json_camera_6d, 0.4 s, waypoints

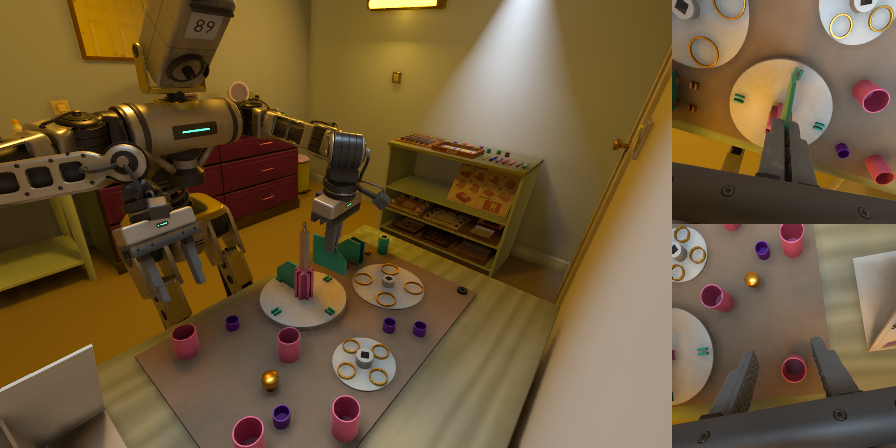R -258 102 546, 29 94 20, -59 34 -73, 53. L -10 45 694, -14 85 51, -55 36 -75, 2. Base. Camera 547, 6 -89 -46
{"right": {"position": [-0.258, 0.102, 0.546], "rotation": [0.754, -0.094, -0.650, -0.590, 0.339, -0.733], "gripper": 0.053}, "left": {"position": [-0.010, 0.045, 0.694], "rotation": [0.826, 0.379, -0.418, -0.548, 0.361, -0.755], "gripper": 0.002}, "base": [0.000, 0.000, 0.000]}

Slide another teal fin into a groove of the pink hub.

{"right": {"position": [-0.258, 0.103, 0.546], "rotation": [0.754, -0.094, -0.650, -0.590, 0.339, -0.733], "gripper": 0.053}, "left": {"position": [-0.027, 0.060, 0.698], "rotation": [0.742, 0.426, -0.518, -0.658, 0.314, -0.684], "gripper": 0.001}, "base": [0.000, 0.000, 0.000]}
